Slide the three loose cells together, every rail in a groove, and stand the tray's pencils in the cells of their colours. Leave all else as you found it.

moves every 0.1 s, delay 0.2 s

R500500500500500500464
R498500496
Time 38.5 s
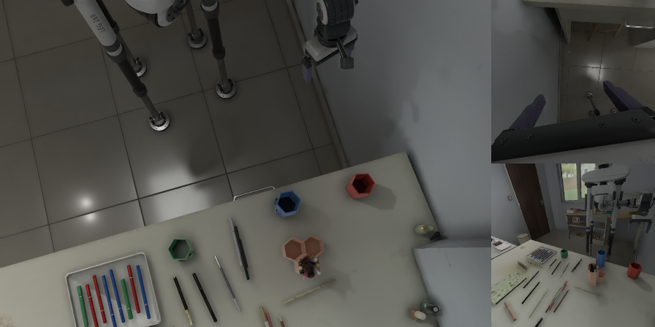C579 R549778362508599485415499447110e510736454

R496499490498500499500
R491498479496500498500
R484498467495500497500
R478498455494501496500
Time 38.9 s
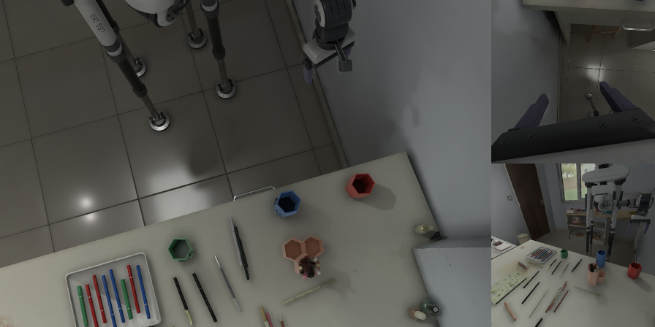C579 R547778358509598482416498446083e512737453

R473499448494501496500
R470499445494501496500
R469500444494500496500
R467501445494500496500
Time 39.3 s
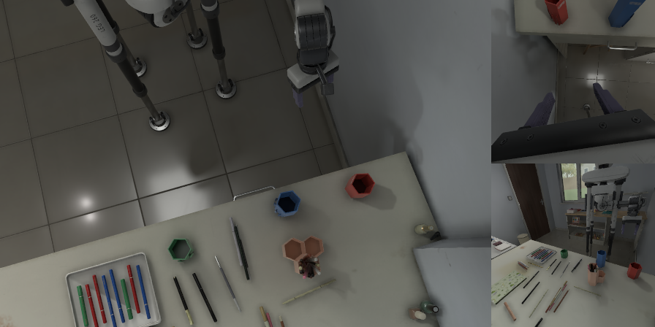C579 R536777338515596474415499448074e521736442

R465501446494501497500
R464501448495501497500e525500447
R463502449495500497500e522500442
R461503450495500497500
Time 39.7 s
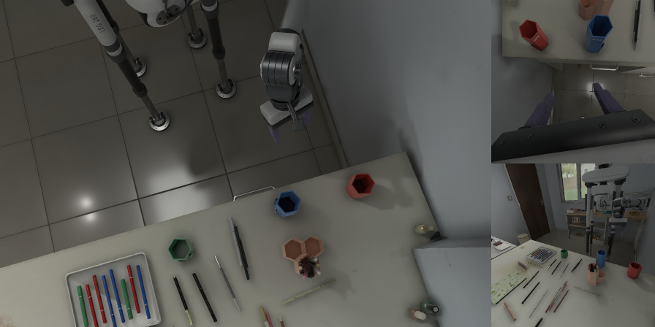C579 R522778315519592467415499448074e532735421

R460504451495501497500
R459502452495501497500
R458503454495501497500
R456504455495500497500
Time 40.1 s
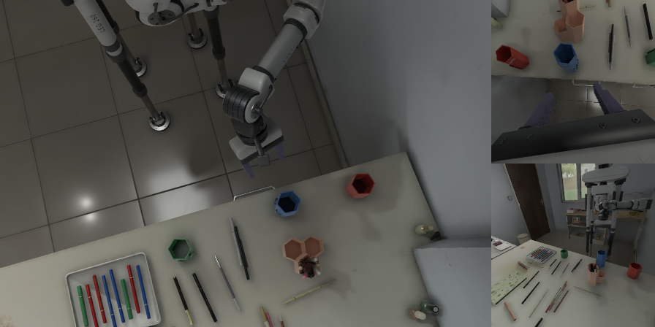C579 R505779294523589461414500449074e539733394

R455505456494500497500
R453506457494501497500
R453506459494501497500
R452508461494501496500
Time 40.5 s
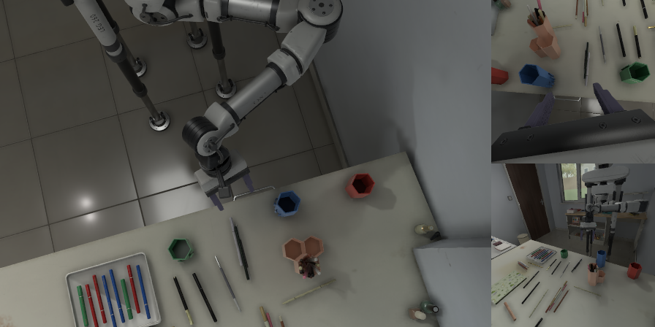C579 R486781276527585454414499449074e536732365

R451509463493501496500
R453510466493501496500
R458511471494500496500
R468510478495500497500
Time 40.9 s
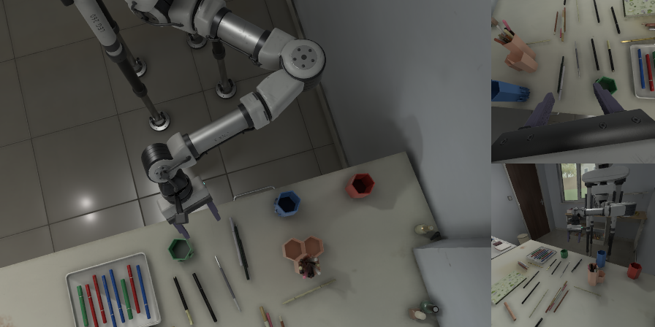C579 R466785260531579447413500450074e525734339

R479507486496501498500
R490504493497501498500
hold
hold
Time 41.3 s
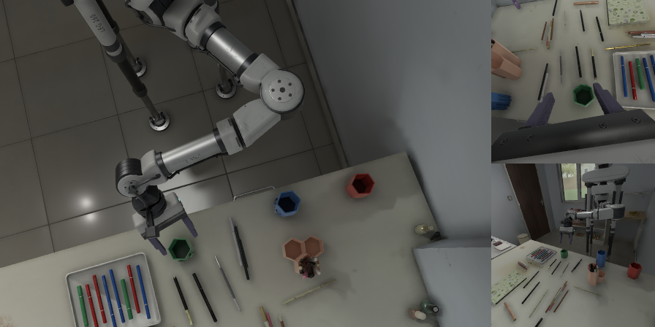C579 R456788253534574442413500450074e517736329

R500500500
hold
R499503500
R497508501
R494516502
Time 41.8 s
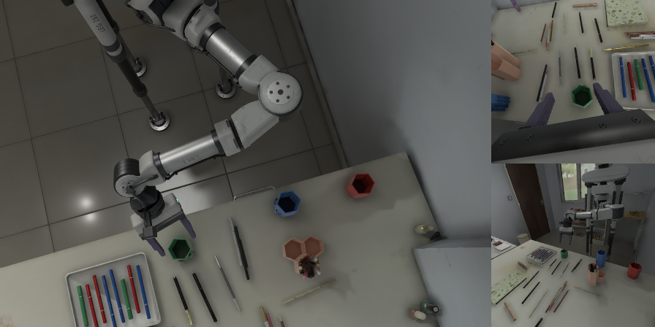C579 R456789253534574442413500450074e516736328

R492523502
R493525500
R496523498500501500500
R500522495
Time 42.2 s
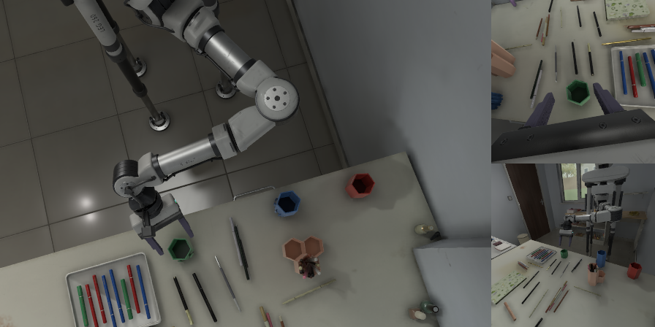C579 R453797254534574442413500450074e514741326

R503522493
R504522492
R504522492
R503518493
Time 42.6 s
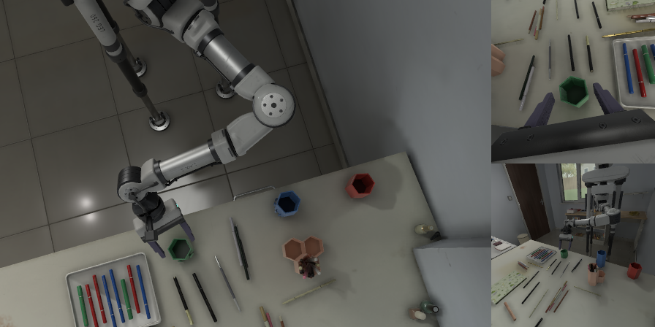C579 R453806251533574442413500451074e513746326

R503513496
R502507498
hold
hold
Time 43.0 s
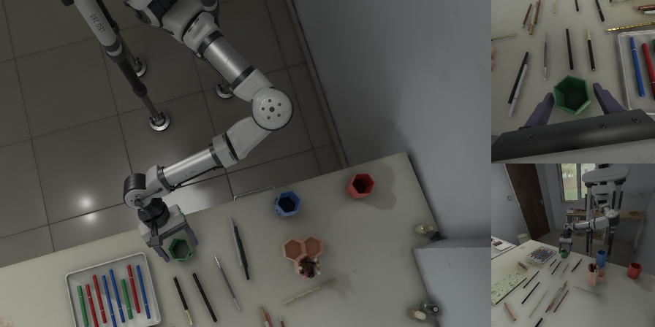C579 R455812249533574442413500451074e513749326

R500500500500500500473
hold
hold
hold
hold
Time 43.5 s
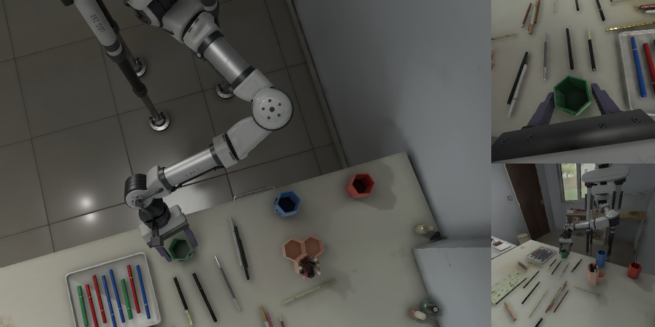C579 R455812249533574441413500451054e513749326

hold
hold
R499500500500500500490
hold
R500500500
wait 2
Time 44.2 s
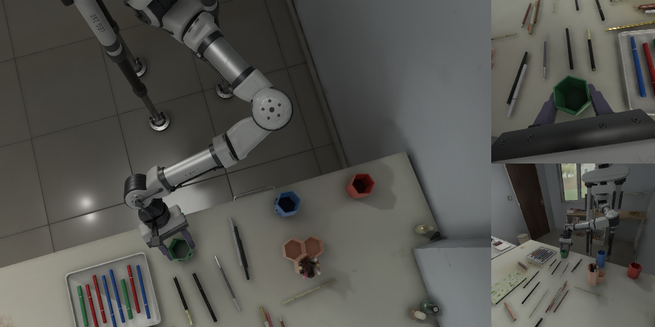C579 R455812249533574442413500451053e513749326

hold
R500497501
R500494503
R499493508500501500500
R498493512500502500500e505493504
R497496515500503500500e507494506
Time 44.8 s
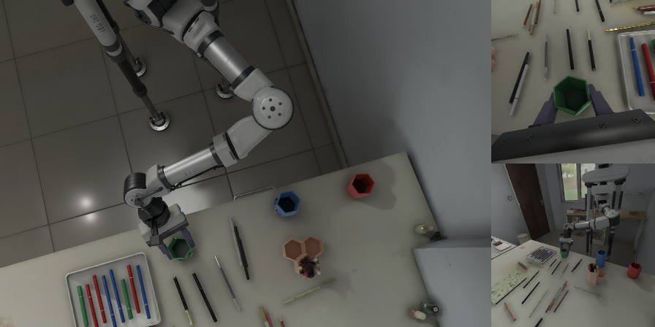C579 R454810251533574441413500452053e514748326

R497499516500503500500e506497506
R498501514500502500500
R499501509500502500500
R499501504
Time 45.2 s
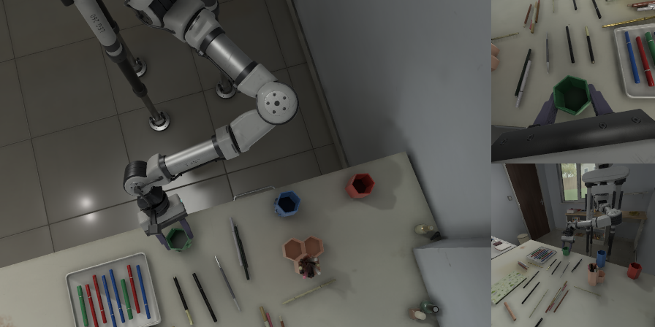C579 R453810257530574440411500455053e516746329

hold
hold
R500501500
R500503500
R500504500
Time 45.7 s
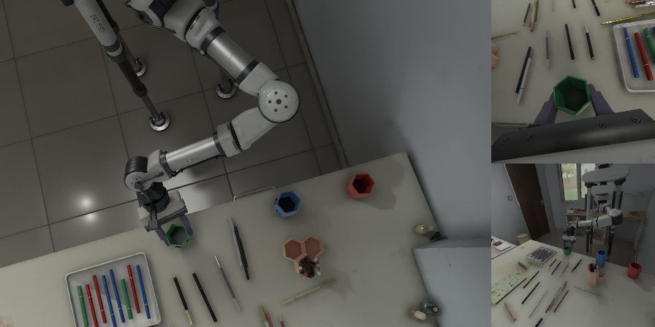C579 R453810258530574440410500456053e516747329

R500505500
R500505500
R499505500
R499504500501499500500
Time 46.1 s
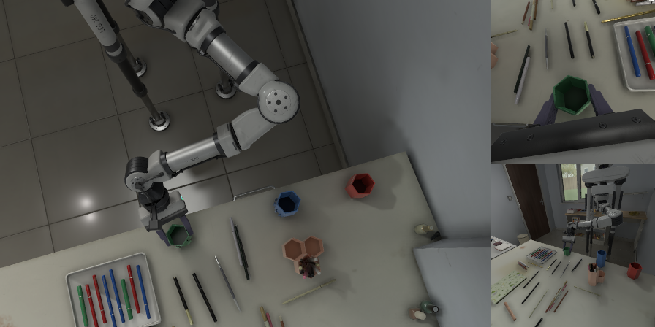C579 R453812258530574440410500456053e516748329

R500500500500500500500
hold
hold
hold
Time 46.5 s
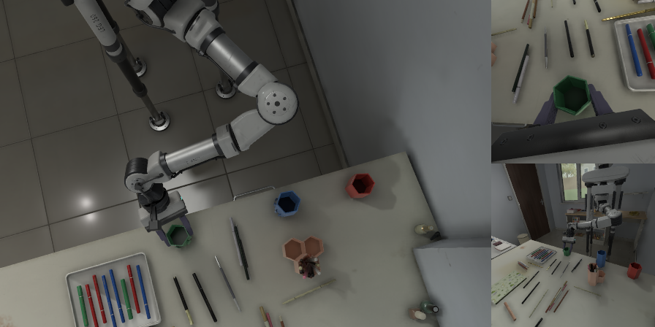C579 R453812258530574440410500456053e516748329

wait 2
R500500500500500500515
R500500500501499500500
hold
R500500500500500500500
hold
